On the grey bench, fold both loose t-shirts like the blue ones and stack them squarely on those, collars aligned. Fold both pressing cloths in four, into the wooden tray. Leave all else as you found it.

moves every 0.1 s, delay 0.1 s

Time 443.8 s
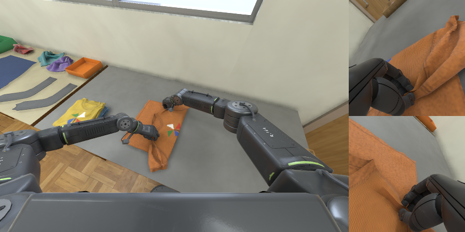C555 R489651372498600502426497567000t514538601i517550604m503550604r489549603l477551592e556580305 L469650318503600500400503495001t514463601i518450604m504449604r489451602l477449592e390580278 E500554

R503499497t501506498m500498500r500498500 L503499499500500499500m500503499r500502500
Rt501508497i500493498m500497499r500498500l500498500 Lt501494498
Ri500492498m500497499r500497500l500498500 Lt501493498i500507498
Ri500492497m500497499l500498500
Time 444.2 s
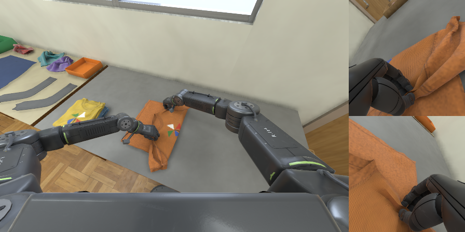C555 R490651371497600503426496567000t513537601i517550605m503549604r489547603l477549592e557580305 L470650318504600500400504495000t513463601i517450604m504450604r489453602l476452592e390580278 E500554

Rt501509497m500497499l500498500 Lt501493497i500508498m500503499r500501500l500501500
Ri500492497 Lt501492497
Li500509497m500504499r500501500
R501498498t501509496i499491497m500497499r500499500 Lr500501500l500501500
R502495498501500501500m500496499 L501496499r500501500
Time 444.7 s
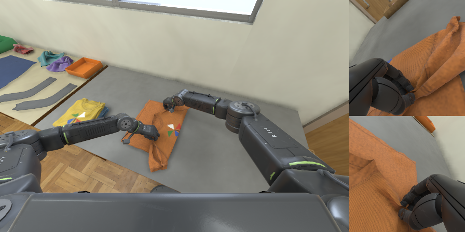C555 R490651371497600503426496567000t514538602i518550605m503548604r489545603l477546592e557580305 L470650318504600500400504495000t514463602i517450605m503451604r489454602l476453592e390580278 E500554

R503492498l500499500e506494502 L502492499500501502500t501491496r500501500
R504487498501499502500t501510496 L503487498500501503500
R504484497501499502500i500490497 L504485498500502504500
R504482497502499502500r500499500 L505483498500502504500
